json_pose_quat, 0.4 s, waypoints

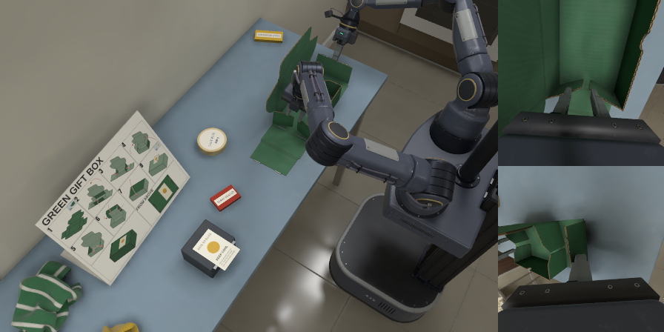R 558 -215 72, -2 53 -85, 3 -85 -53, 0. L 544 105 81, 13 0 -99, -99 -4 -13, 36. Base. Camera 138 986 1284, 30 -44 -85, -83 -56 0
{"right": {"position": [0.558, -0.215, 0.072], "rotation": [0.277, -0.961, -0.019, 0.007], "gripper": 0.000}, "left": {"position": [0.544, 0.105, 0.081], "rotation": [0.045, -0.719, 0.691, -0.048], "gripper": 0.036}, "base": [0.000, 0.000, 0.000]}

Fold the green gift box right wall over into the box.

{"right": {"position": [0.557, -0.189, 0.080], "rotation": [0.293, -0.956, -0.011, -0.015], "gripper": 0.043}, "left": {"position": [0.543, 0.107, 0.071], "rotation": [0.041, -0.720, 0.691, -0.041], "gripper": 0.038}, "base": [0.000, 0.000, -0.001]}
